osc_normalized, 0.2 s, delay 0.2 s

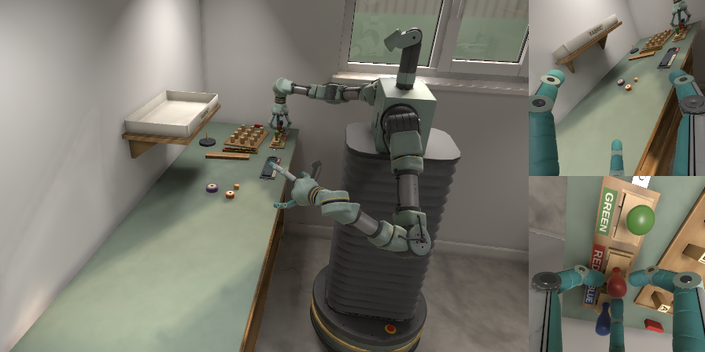R 543 -536 66, 1 1 -100, 96 -27 1, 35, tips 0 -26 133, 22 13 133, -22 13 132. L 408 358 240, 68 -71 -18, -71 -70 4, 142, tips 0 82 147, 71 -41 147, -71 -41 147. Base. Camera 301 1469 875, 14 -87 -48, -99 -17 2

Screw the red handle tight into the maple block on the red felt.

[-0.001, 0.000, 0.003, -0.008, -0.001, 0.640, 0.50, 0.000, 0.000, 0.000, 0.000, 0.000, 0.000, 0.000, 0.000, 0.000, 0.000, 0.000, 0.000, 0.000, 0.000, 0.000, -1.00, 0.000, 0.000, 0.000, 0.000, 0.000, 0.000, 0.000, 0.000, 0.000, 0.000, 0.000, 0.000]
